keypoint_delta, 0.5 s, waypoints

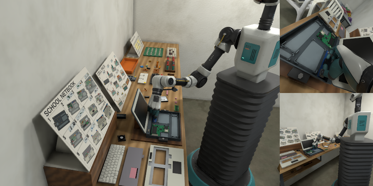R 121 790 1083, -10 99 2, -13 1 -99, 12, tips 18 28 106, 18 65 108, 6 45 63, -10 43 56, -22 41 51. Base. Camera 810, 2 50 87, 100 -3 0

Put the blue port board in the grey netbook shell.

R500497500500500494501500503t500500500i500499500m500500500r500500500l501499501 B500500500
